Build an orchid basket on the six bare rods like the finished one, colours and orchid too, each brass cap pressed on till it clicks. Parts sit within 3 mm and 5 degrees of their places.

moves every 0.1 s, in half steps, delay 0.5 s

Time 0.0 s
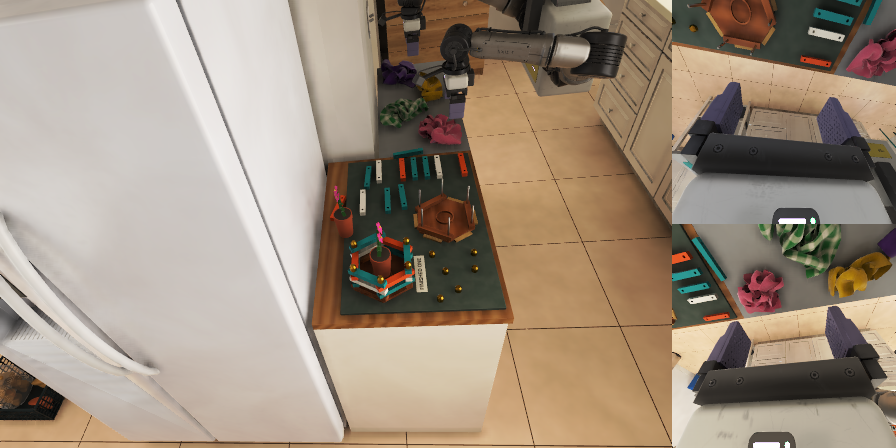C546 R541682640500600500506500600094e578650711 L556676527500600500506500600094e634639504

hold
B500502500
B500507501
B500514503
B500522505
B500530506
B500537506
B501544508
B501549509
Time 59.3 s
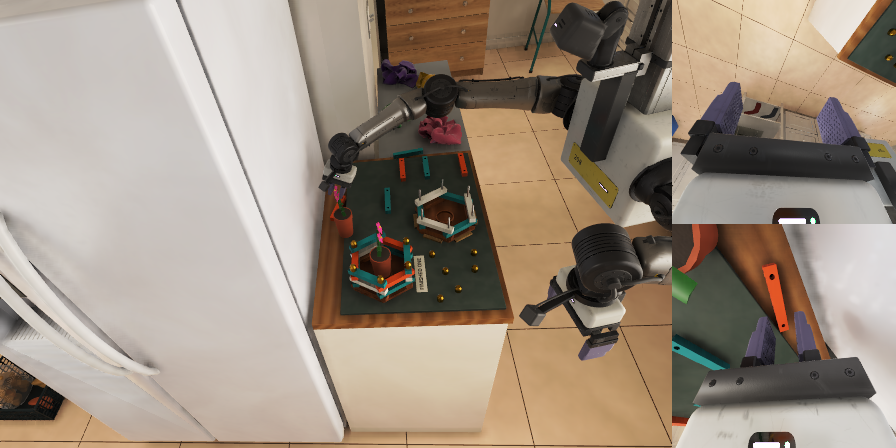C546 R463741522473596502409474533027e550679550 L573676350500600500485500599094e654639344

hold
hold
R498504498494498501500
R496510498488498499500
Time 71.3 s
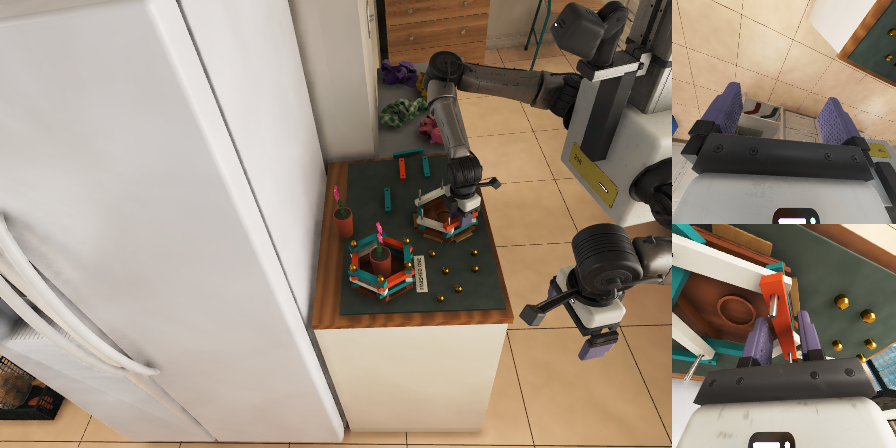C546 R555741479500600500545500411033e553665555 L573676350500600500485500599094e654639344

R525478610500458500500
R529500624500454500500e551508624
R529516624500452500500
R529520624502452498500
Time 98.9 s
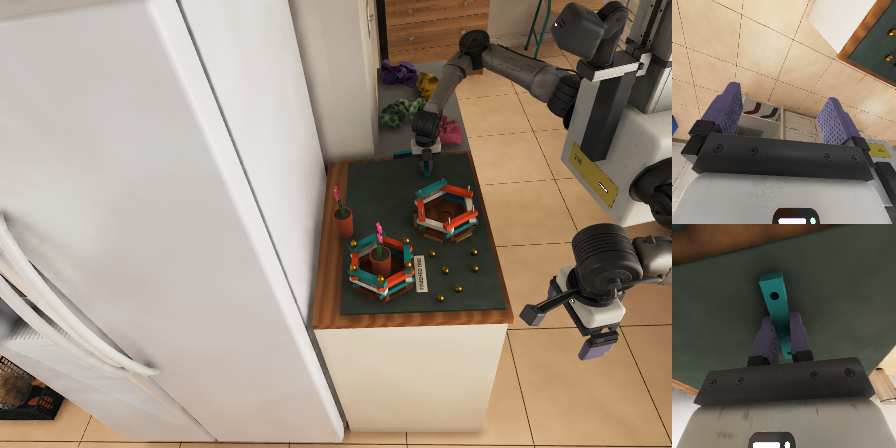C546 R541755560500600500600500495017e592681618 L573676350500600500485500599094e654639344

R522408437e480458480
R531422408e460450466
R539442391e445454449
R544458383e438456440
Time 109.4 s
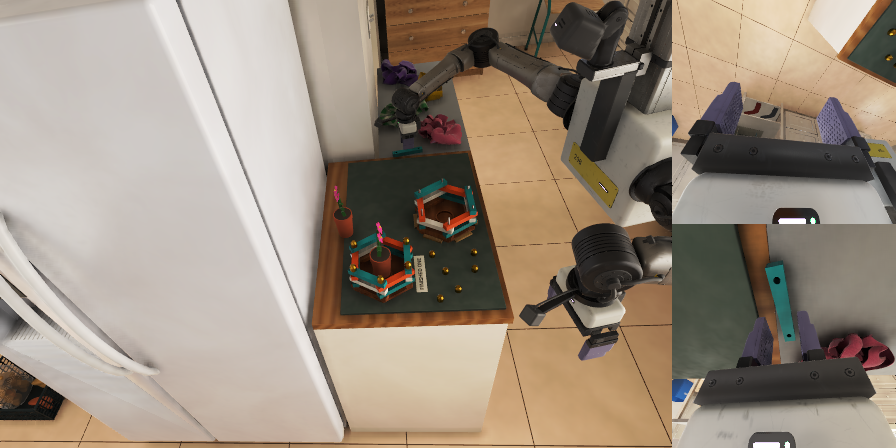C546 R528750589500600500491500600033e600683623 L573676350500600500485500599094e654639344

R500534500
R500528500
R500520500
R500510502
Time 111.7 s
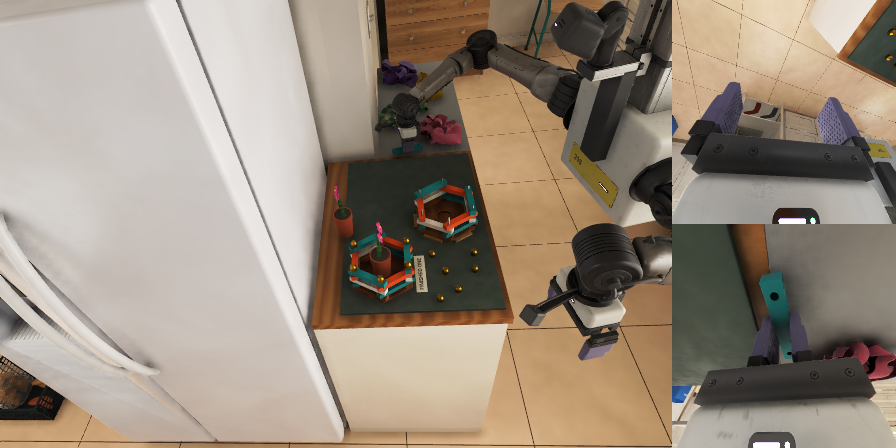C546 R528750587500600500492500600017e599683623 L573676350500600500485500599094e654639344

R509470374500522500500
R509470374498522500500e435466438
R509470374498522500500e434460428
R510470376500522500500
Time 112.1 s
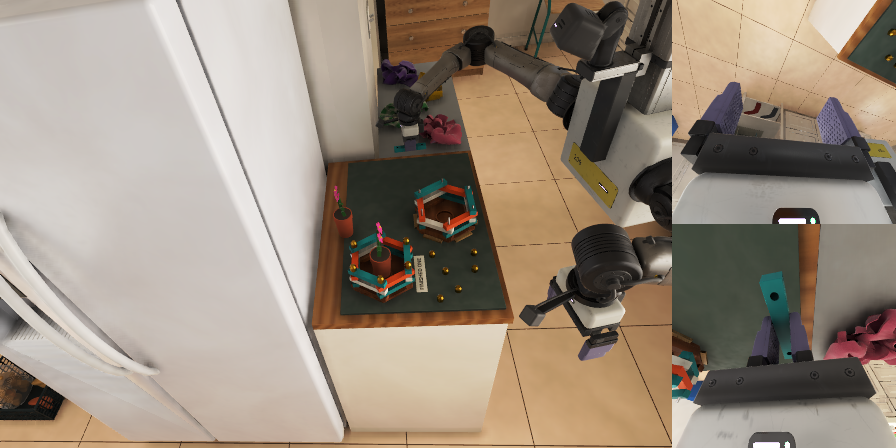C546 R530739567500600500504500600017e590677617 L573676350500600500485500599094e654640344

R510470376500522500500
R510470376498522498500
R509468374498522500500e448468405
R509470374500522500500e454466400
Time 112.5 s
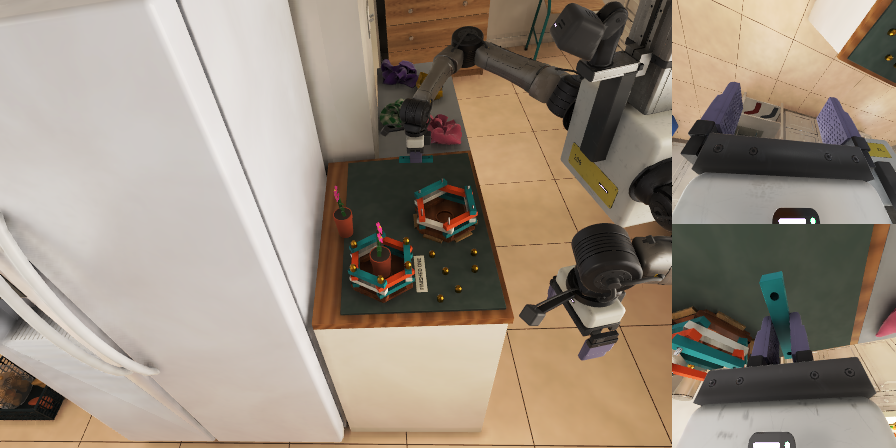C546 R532733541500600500520500598017e577670604 L573676350500600500485500599094e654639344

R510472378500522500500e459470398
R509482387498520500500e466480403
R510492397498518500500e473488408
R508512419500514500500e478500426
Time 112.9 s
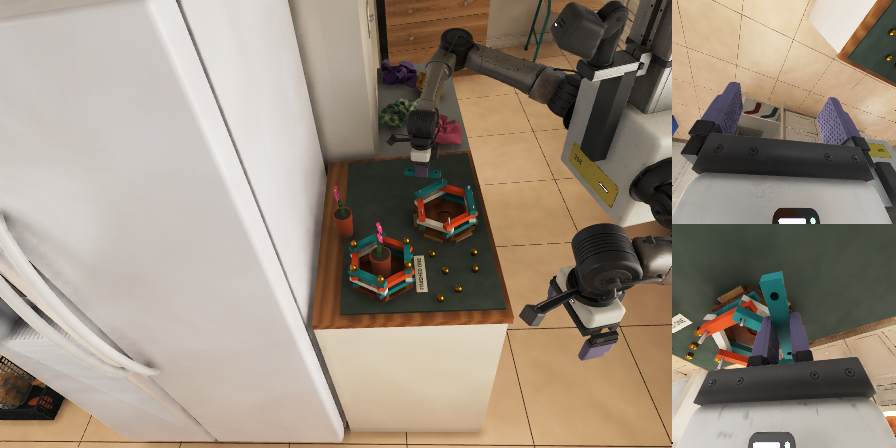C546 R534727515501600500535500594017e565664586 L573676350500600500485500599094e654639344

R504526443500510500500
R501530472
R499526492
R500518500
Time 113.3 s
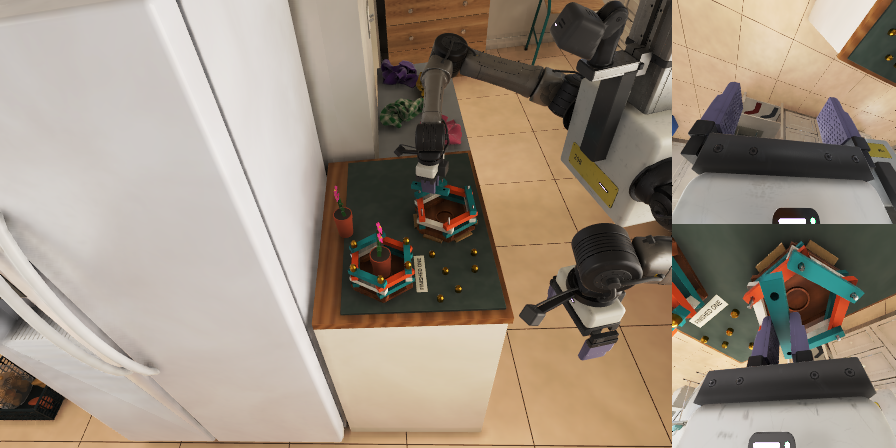C546 R536722490500600500549500587017e557659565 L573676350500600500485500599094e654639344

R500510502
hold
hold
hold
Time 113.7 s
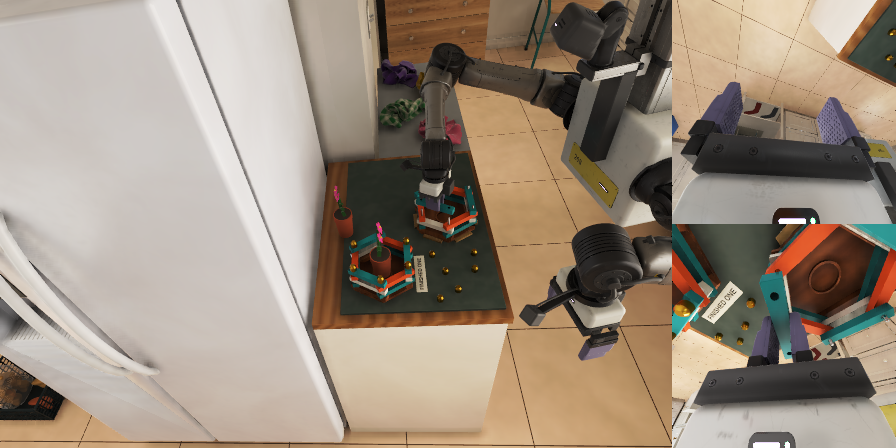C546 R537726480500600500554500584017e555661557 L573676350500600500485500599094e654639344

R500506500500502500500
R500512500
R502520500
R502522500
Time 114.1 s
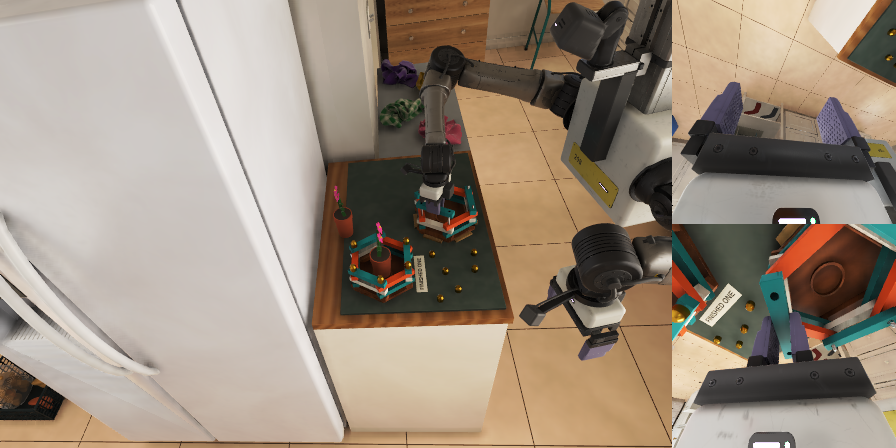C546 R537728480500600500554500584017e554662557 L573676350500600500485500599094e654639344

R500528500
R500530500
R500526500
R500520500
hold
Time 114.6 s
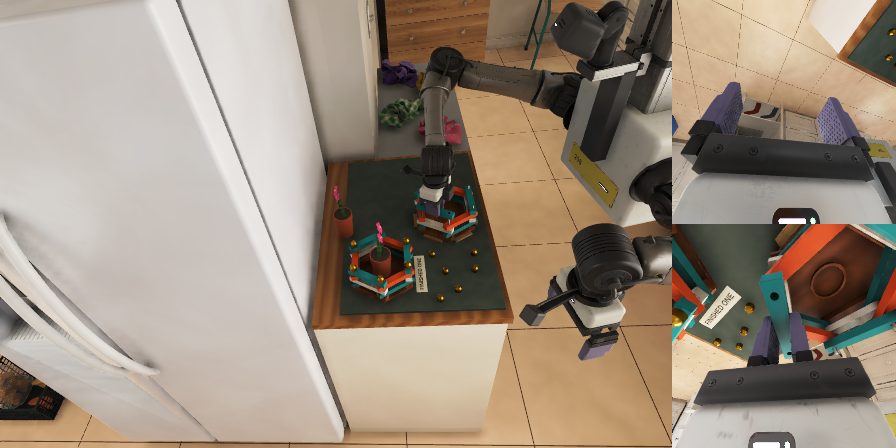C546 R537731480500600500555500584017e554664557 L573676350500600500485500599094e654639344

hold
hold
R500502500500500500513
hold
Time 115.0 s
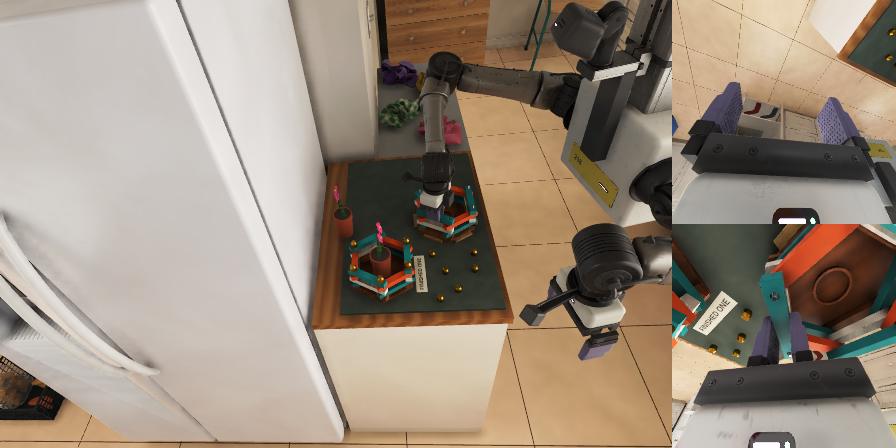C546 R537737480500600500555500584017e553667556 L573676350500600500485500599094e654639344

hold
hold
hold
hold
R500492500
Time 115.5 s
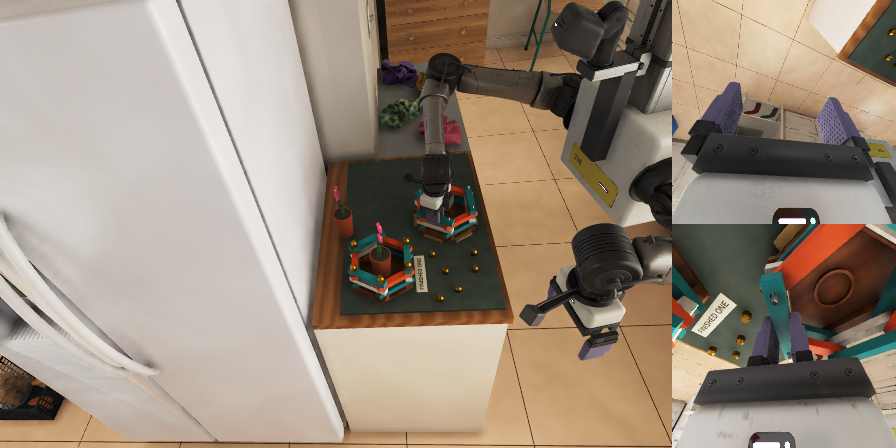C546 R537737480500600500555500584018e553667556 L573676350500600500485500599094e654639344

R500478500
R501466486
R502458456e500474462
R504472419e495482426
R505502391e492502396
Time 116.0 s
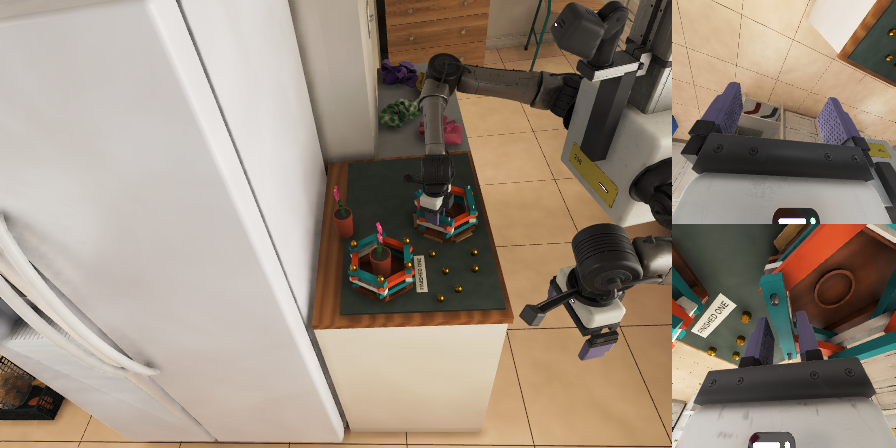C546 R537738480500600500555500584030e553667556 L573676350500600500485500599094e654639344

R508534381
R506548385
R505556407
R504562435
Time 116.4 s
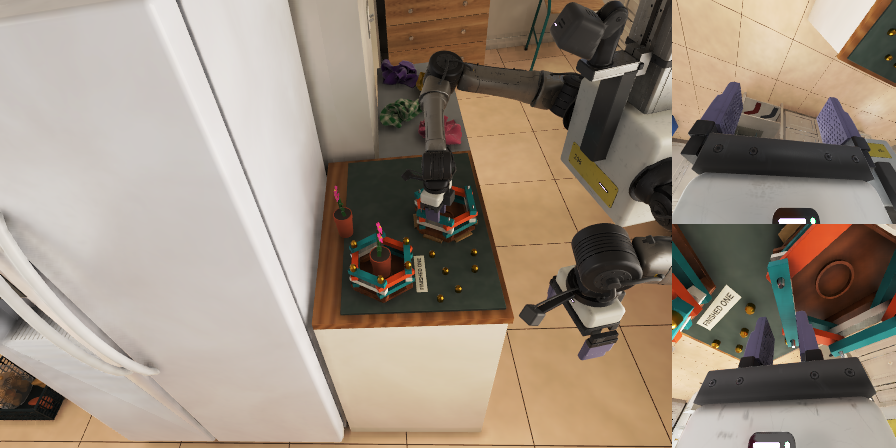C546 R537730474500600500555500584030e553663549 L573676350500600500485500599094e654639344

R503556466
R501542486
R498524498
hold
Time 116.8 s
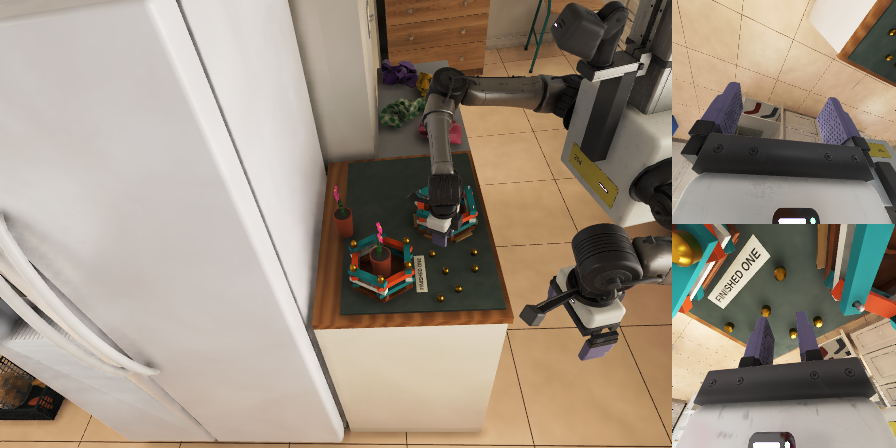C546 R538737451501600500555499584030e552670526 L573676350500600500485500599094e654639344

hold
hold
R500510500
R500520500
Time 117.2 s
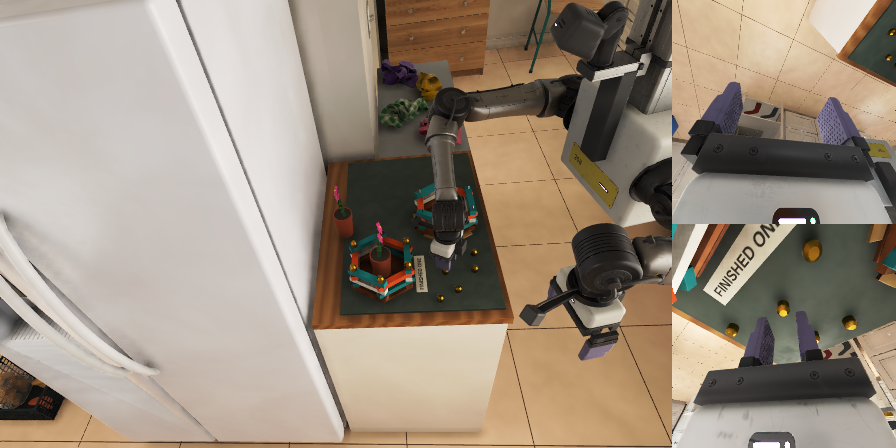C546 R539746444500600500555499584030e552676521 L573676350500600500485500599094e654639344

R500532498
R500534498
R500530500
R500522502
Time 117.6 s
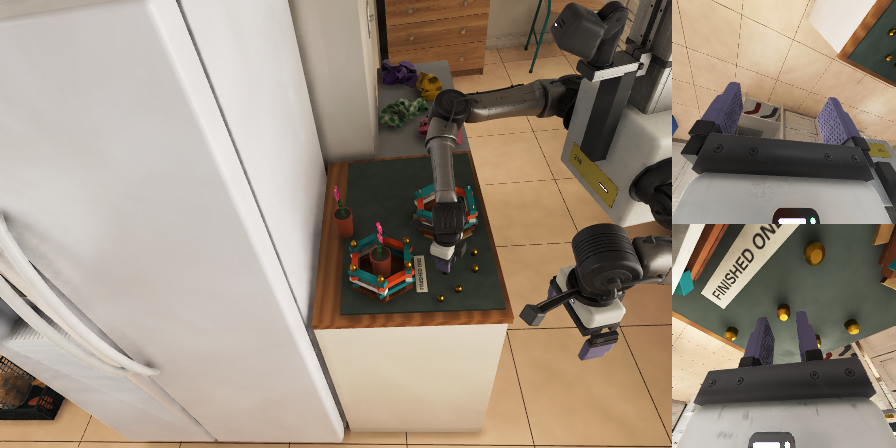C546 R538748444500600500555500584030e552677521 L573676350500600500485500599094e654639344

R500512500
hold
hold
hold
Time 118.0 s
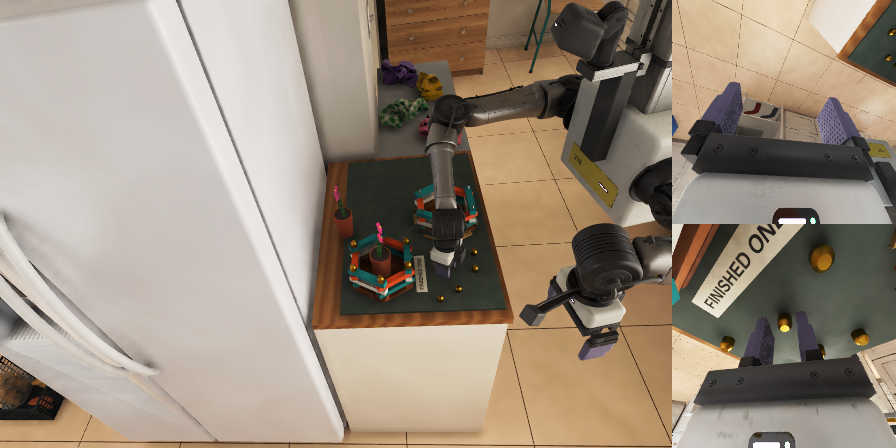C546 R539755444500600500555500584030e551681520 L573676350500600500485500599094e654639344

R500498500500500500470
hold
R500500500
hold
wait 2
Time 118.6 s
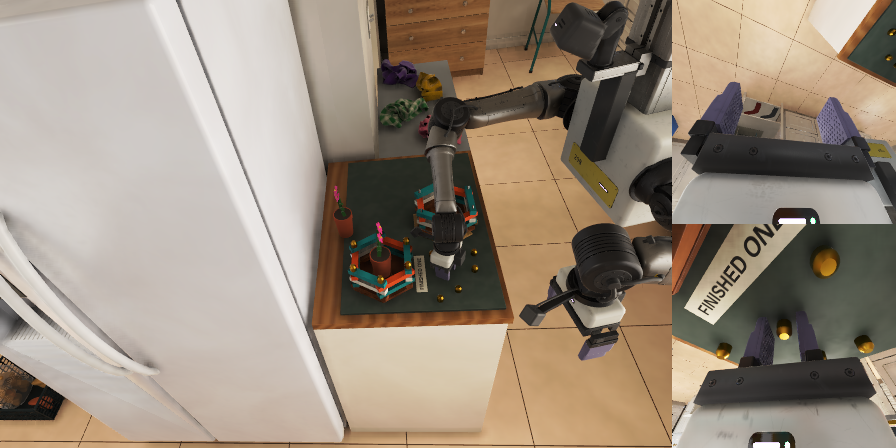C546 R539756444500600500555500584030e551682520 L573676350500600500485500599094e654639344

hold
hold
R500492500
R500478500
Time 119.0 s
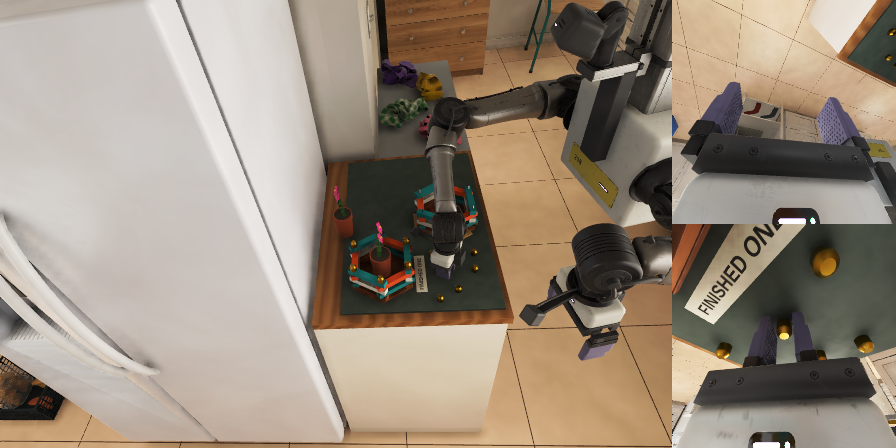C546 R539756444500600500555500584017e551682520 L573676350500600500485500599094e654639344

R501454508
R504426520e501446528
R509408545e501430554
R515402571
R522410594
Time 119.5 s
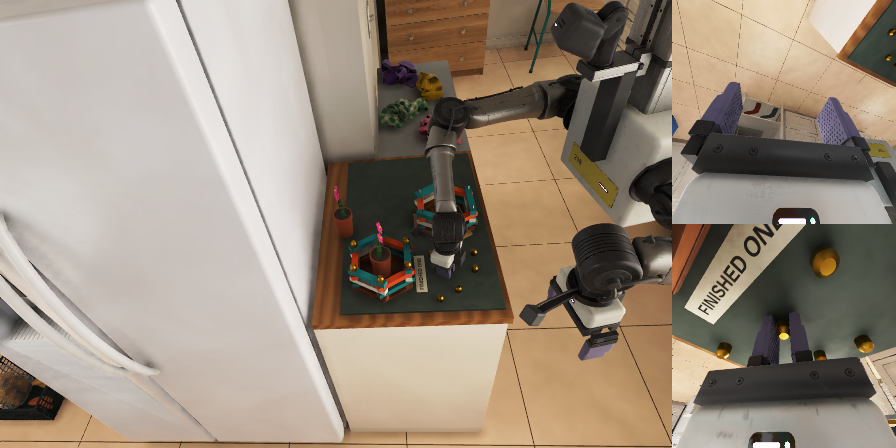C546 R539756444500600500555500584017e551681520 L573676350500600500485500599094e654639344

R524418602
R522442594
R518478577
R513510551
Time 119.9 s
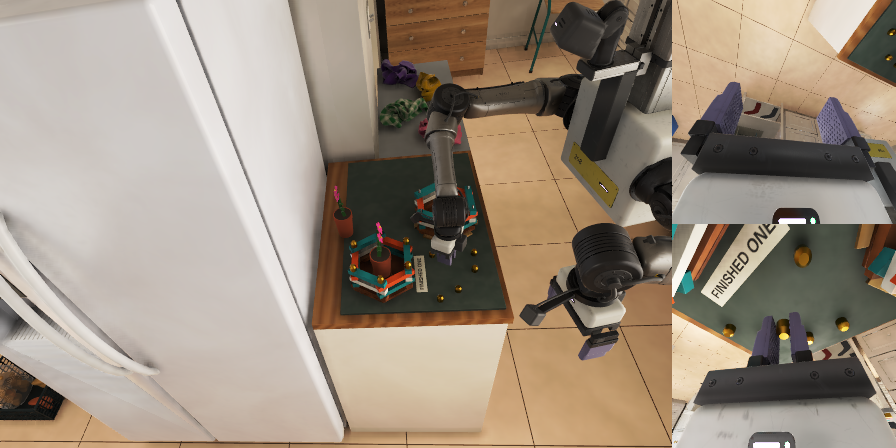C546 R540740450500600500555500584017e552668530 L573676350500600500485500599094e654639344

R507524525e502504520
R501522506
R500512500
R500506500
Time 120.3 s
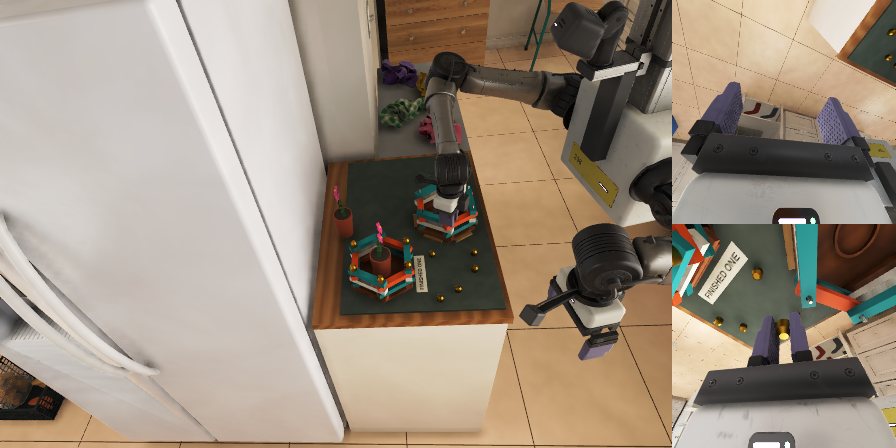C546 R544726468500600500555501584017e554660547 L573676350500600500485500599094e654639344

hold
hold
hold
R500506500
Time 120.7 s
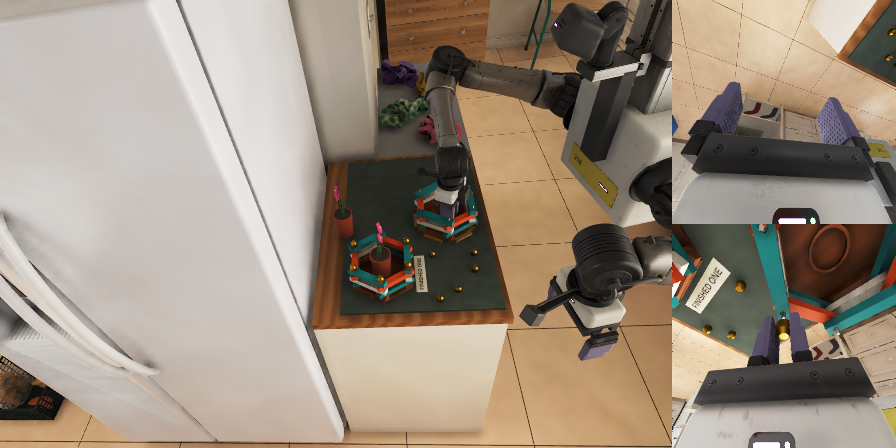C546 R546729475500600500555500584017e554660553 L573676350500600500485500599094e654639344

R500514500
R502518500
R500518498
R500516500
R500516500
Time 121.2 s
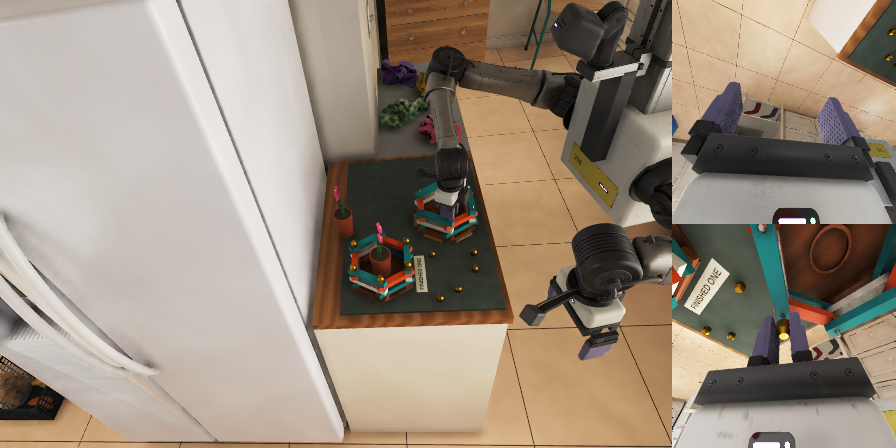C546 R546729475500600500555500584017e554661553 L573676350500600500485500599094e654639344

hold
R500506500
hold
hold
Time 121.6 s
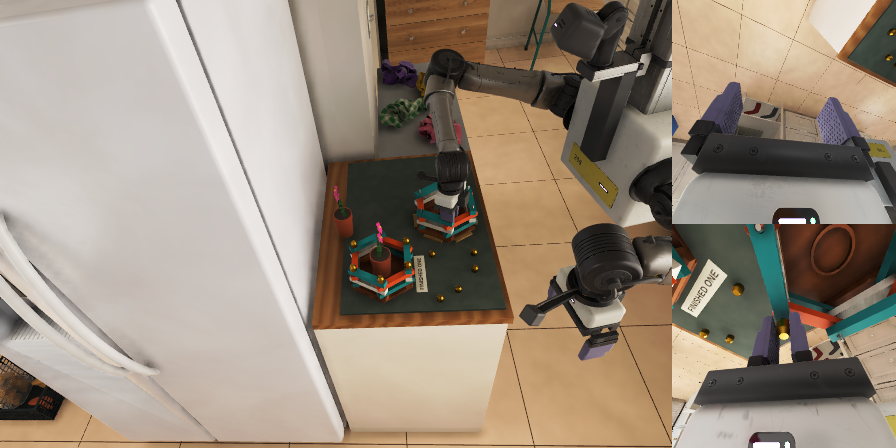C546 R546733474500600500555500584017e553663552 L573676350500600500485500599094e654639344

R500506500500500500514
hold
hold
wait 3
R500490500
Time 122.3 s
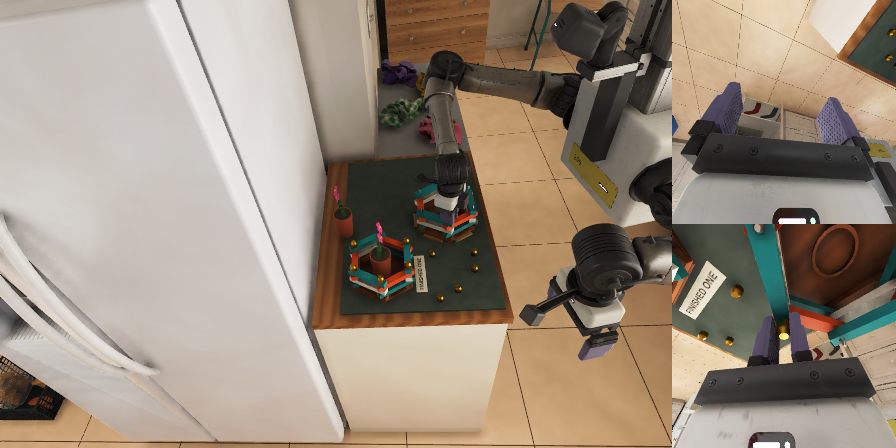C546 R546734474500600500555500584017e553663552 L573676350500600500485500599094e654639344

R500478500
R495470492
R486474479
R483490474
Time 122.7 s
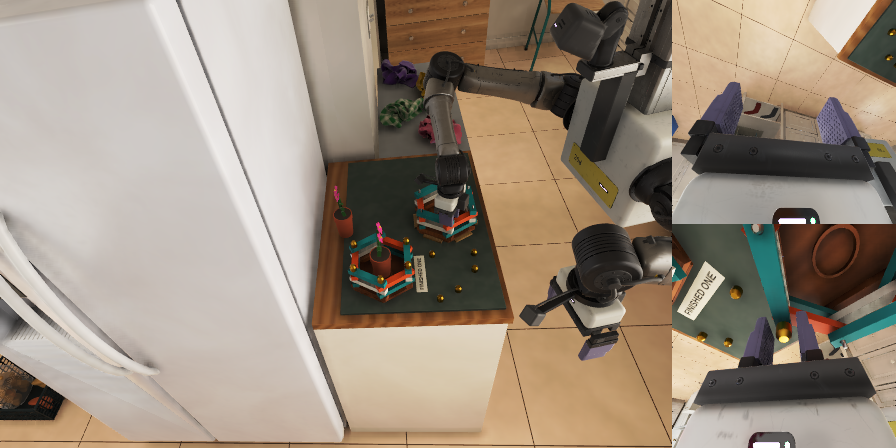C546 R546735474500600500555500584031e553664552 L573676350500600500485500599094e654639344

R488514483
R496528496
R500532502
R500536502
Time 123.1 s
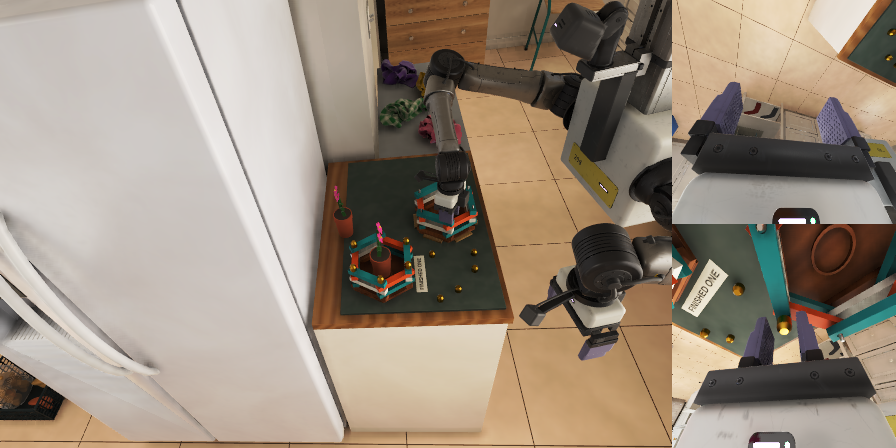C546 R545730473500600500555500584031e554662551 L573676350500600500485500599094e654639344

hold
hold
R500524502
R502510500
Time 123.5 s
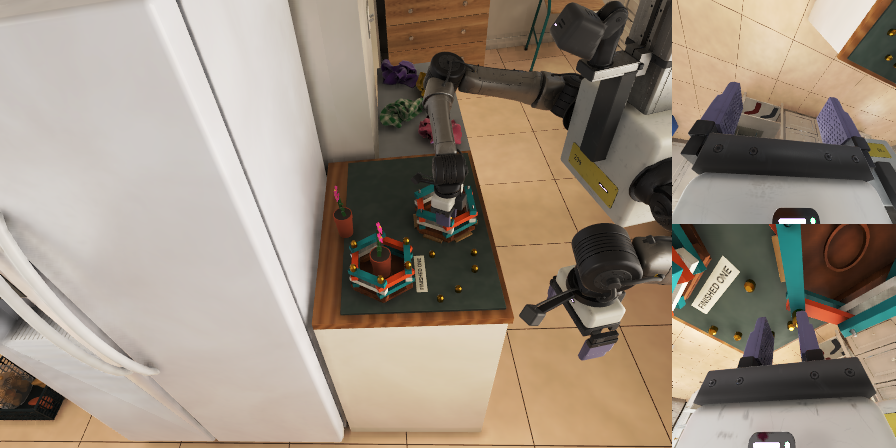C546 R543730470500600500555500584031e553663548 L573676350500600500485500599094e654639344

R505484493e504484502
R512460483e507470491
R529466449e504474461
R544496421e501490428
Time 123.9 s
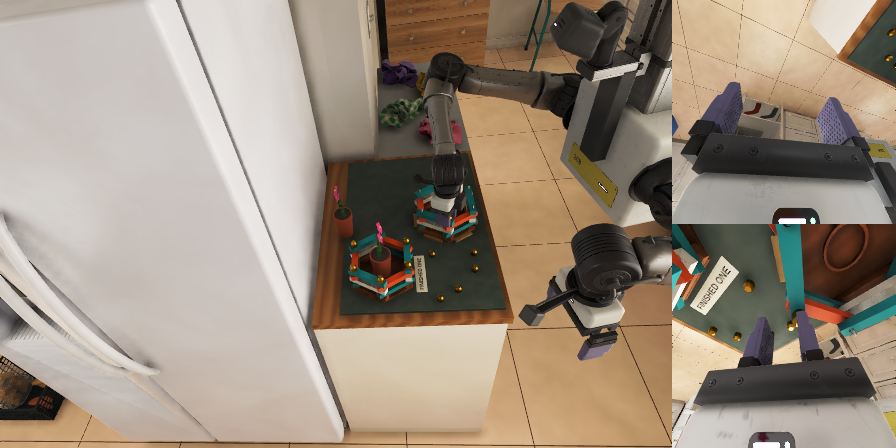C546 R543730470501600501555498584031e553663548 L573676350500600500485500599094e654640344

R555530406
R551548412
R543564429
R533570446
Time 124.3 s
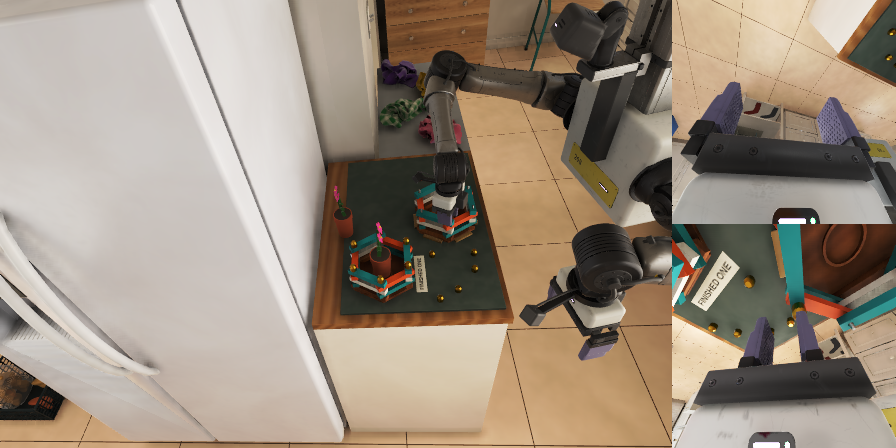C546 R545725468500600500555499584031e554659545 L573676350500600500485500599094e654639344

R519568468
R508560483
R504544496
R500528500
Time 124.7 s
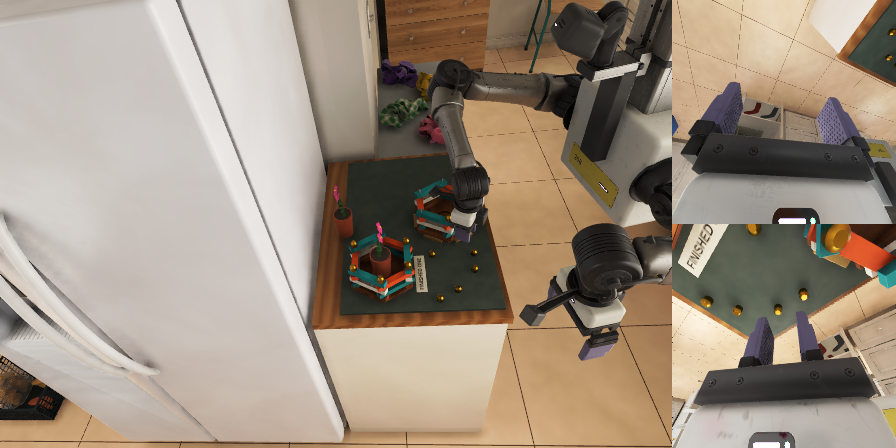C546 R555732450500600500555500584031e553663526 L573676350500600500485500599094e654639344

hold
hold
R500500500
hold
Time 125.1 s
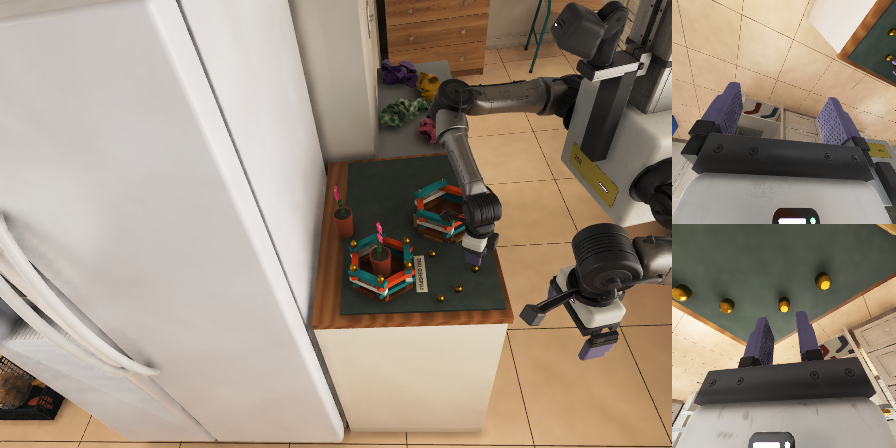C546 R559744444500600500555500584031e553670520 L573676350500600500485500599094e654639344

R500502500
R500510500
R498520500
R498530502
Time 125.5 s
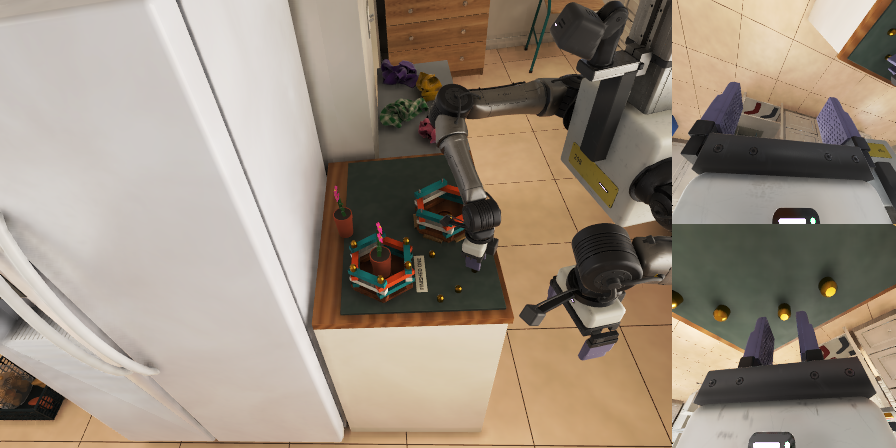C546 R559748444500600500555500584031e553672520 L573676350500600500485500599094e654639344

R500534502
R502530500
R500522500
R500512500
hold
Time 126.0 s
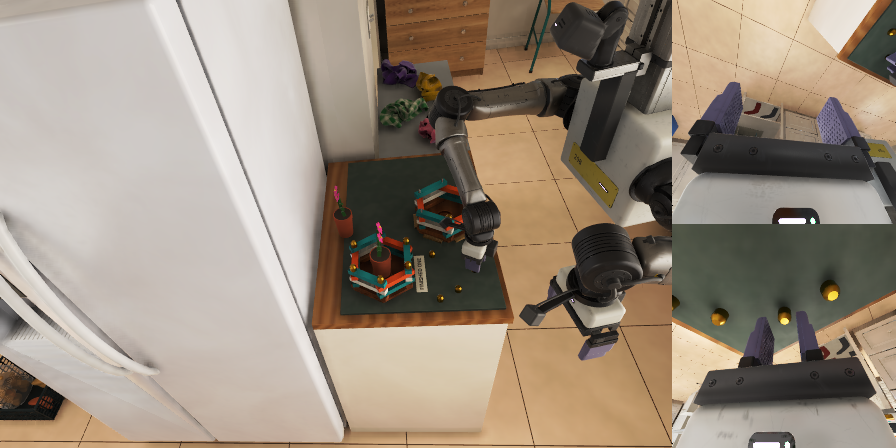C546 R558751444500600500555500584031e552674519 L573676350500600500485500599094e654639344

hold
R500500500
R500500500500500500470
hold
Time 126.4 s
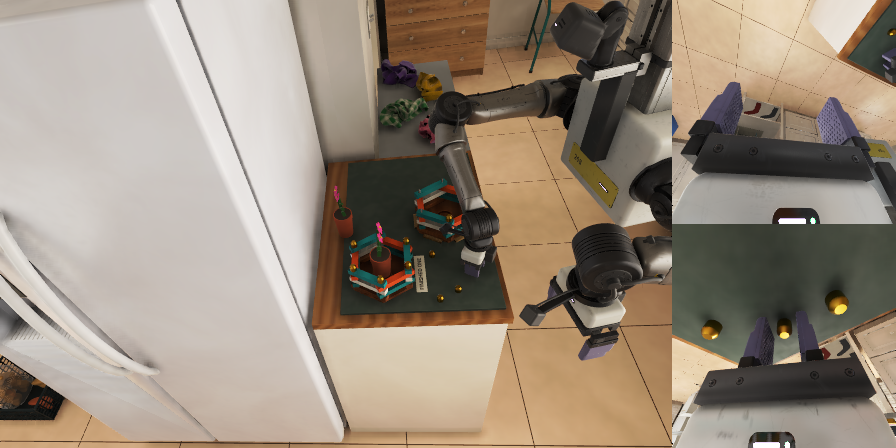C546 R559756444500600500555500584031e552677519 L573676350500600500485500599094e654639344

hold
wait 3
R500498500
R500488500e502486500
R500472502
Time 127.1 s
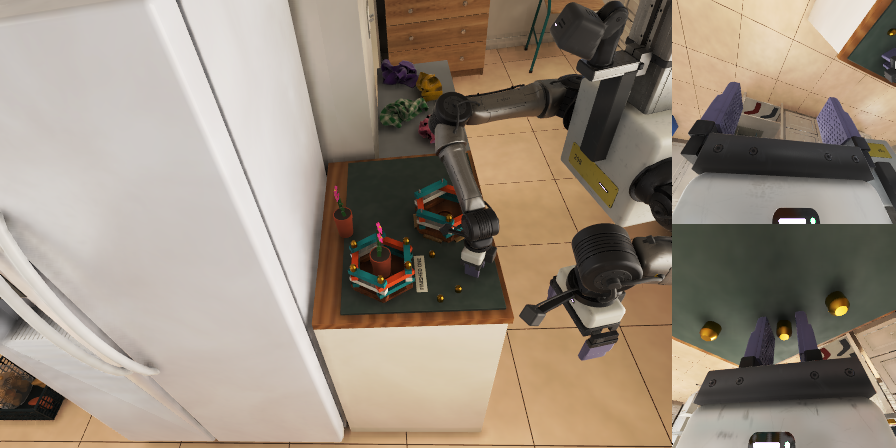C546 R559756444500600500555500584020e552677519 L573676350500600500485500599094e654639344

R501448512
R503426528
R506416558
R510416583
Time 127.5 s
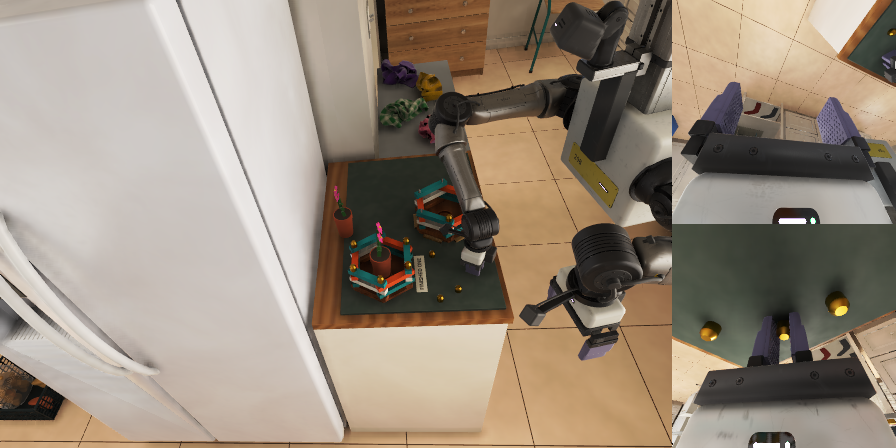C546 R559756444500600500555500584016e552676519 L573676350500600500485500599094e654639344

R514424601e509440606
R517432607e515446611
R517442607e519458611
R514456601e523470604
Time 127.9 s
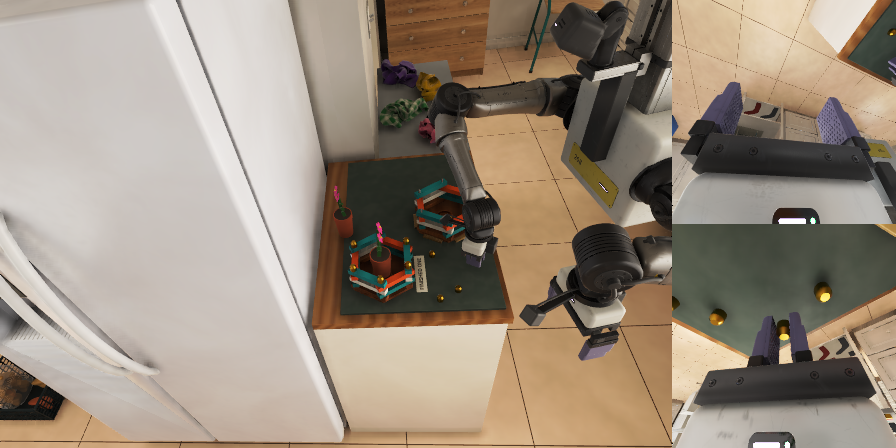C546 R559746447500600500555500584016e552670522 L573676350500600500485500599094e654639344

R512484581
R510510559
R505522532
R501524512
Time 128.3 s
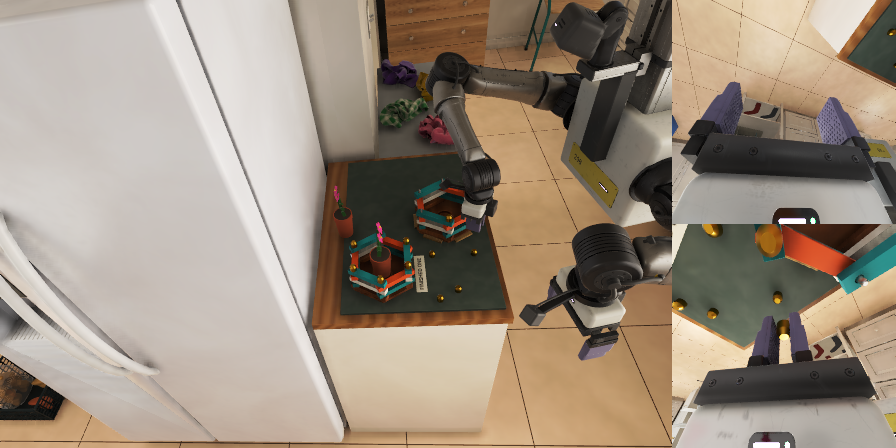C546 R562729468500600499555501584016e555656549 L573676350500600500485500599094e654639344

R498516502
R500510500
hold
hold
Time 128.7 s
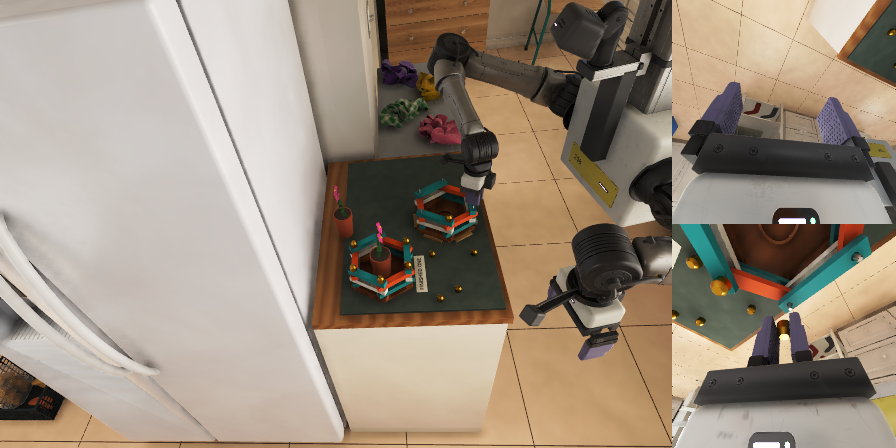C546 R565726484500600500555500584016e558655562 L573676350500600500485500599094e654639344

hold
R500506500
R500512498
R500516498
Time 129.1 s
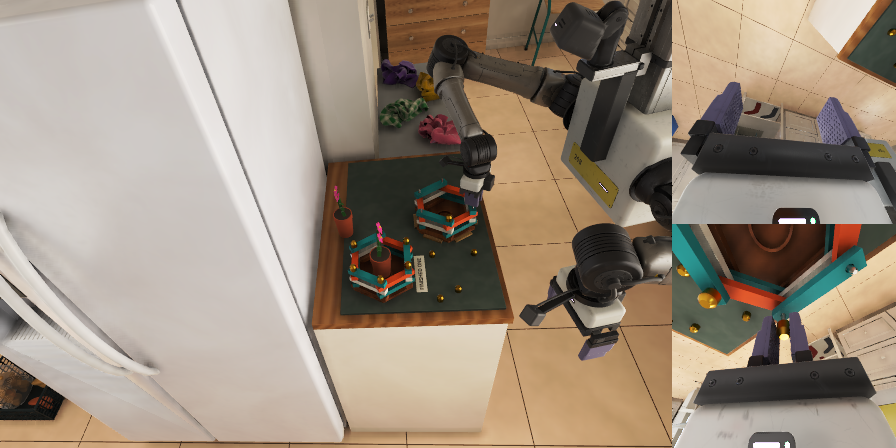C546 R564729484500600500555500584016e557657561 L573676350500600500485500599094e654639344

R500518500
R500518500
R500516500
hold
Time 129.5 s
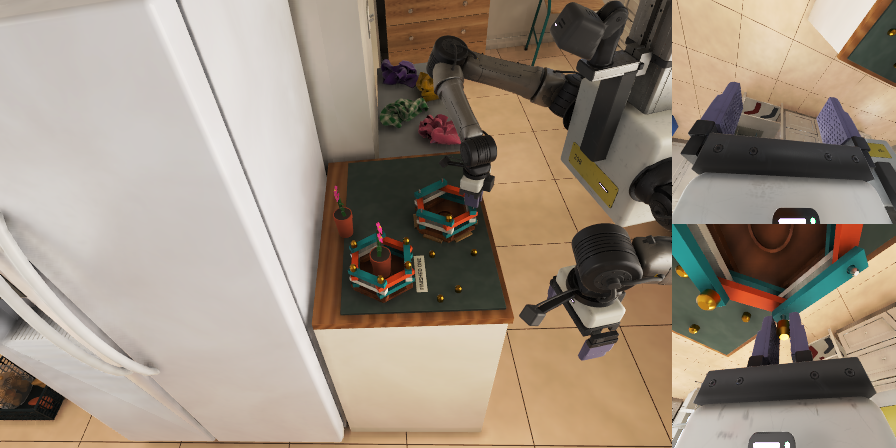C546 R564731484500600500555500584016e557658561 L573676350500600500485500599094e654639344

hold
R500506500500500500514
hold
hold
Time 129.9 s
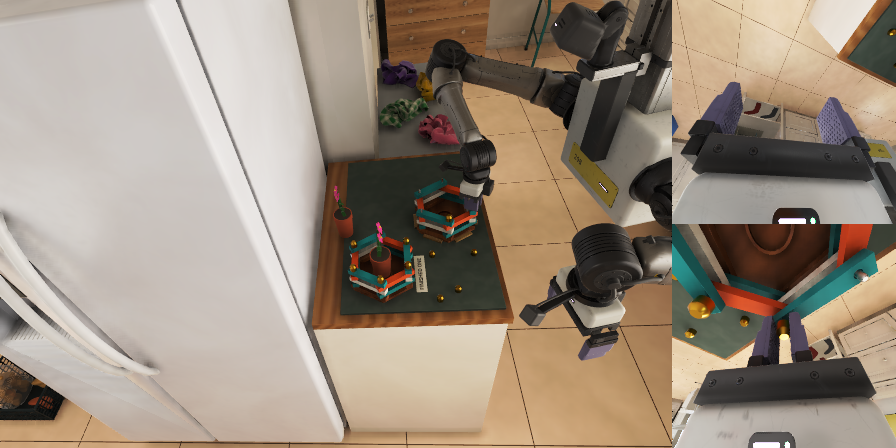C546 R564734484500600500555500584016e556659560 L573676350500600500485500599094e654639344

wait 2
R500498500
R500496500
R500484500
R498472498
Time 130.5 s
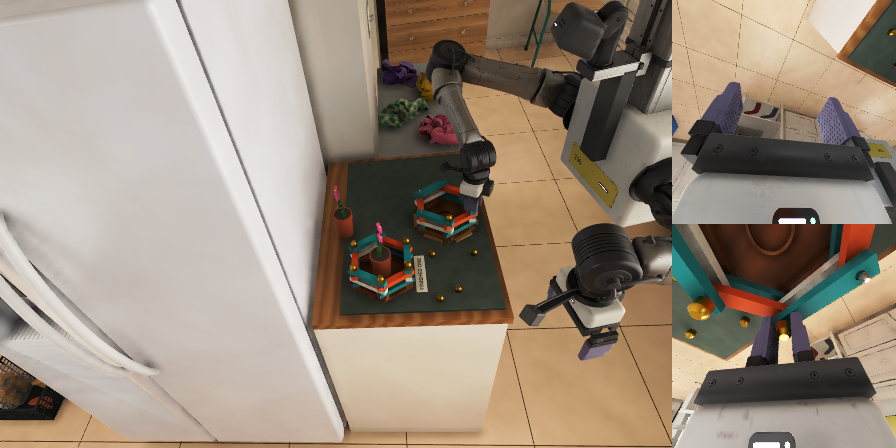C546 R564734484500600500555500584023e556660560 L573676350500600500485500599094e654639344

R490472485e503482492
R483482474e500486478
R488502477
R495522490
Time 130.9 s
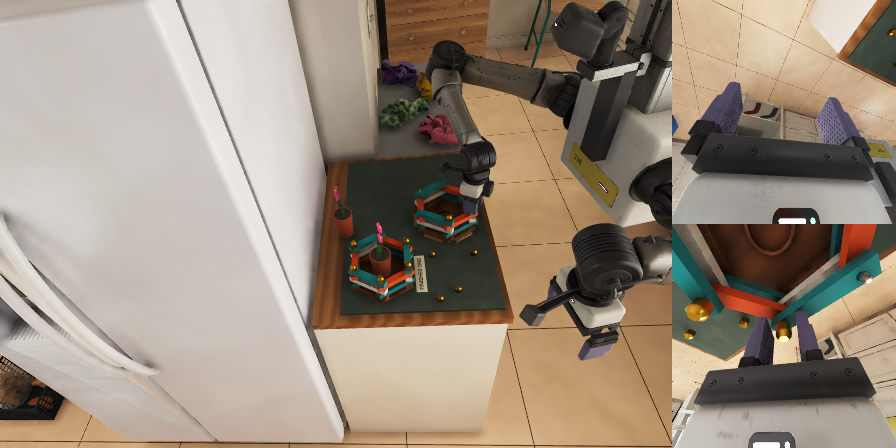C546 R564734484500600500555500584030e556659560 L573676350500600500485500599094e654639344

R500530498
R500534500
R500536500
hold
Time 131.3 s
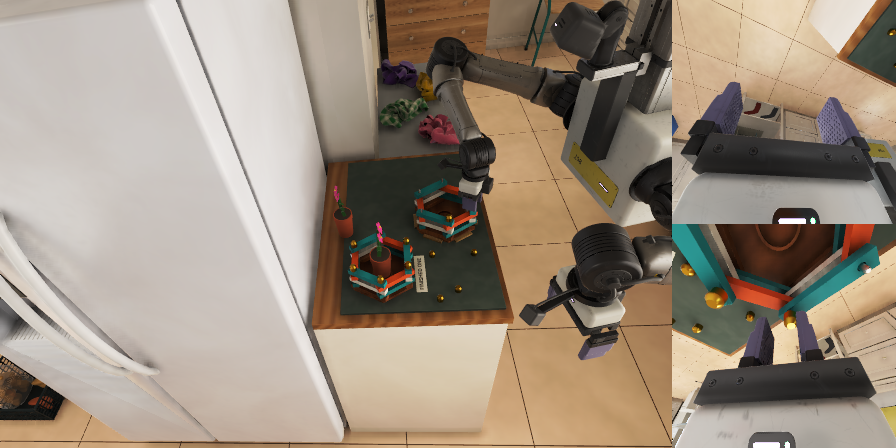C546 R562729481500600500555500584030e556657557 L573676350500600500485500599094e654639344

hold
hold
R500524500
R500508498
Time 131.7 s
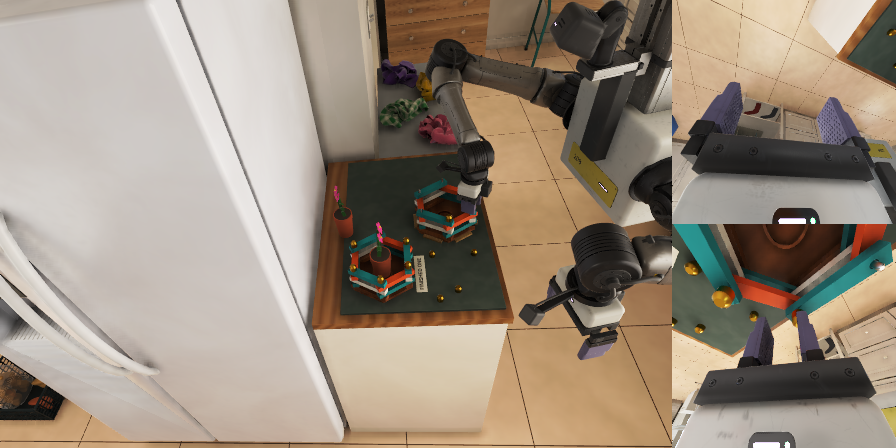C546 R562730480501600501555499584031e556657556 L573676350500600500485500599094e654639344

R499482490
R500460476
R496484444e495488452
R496532418e483514415
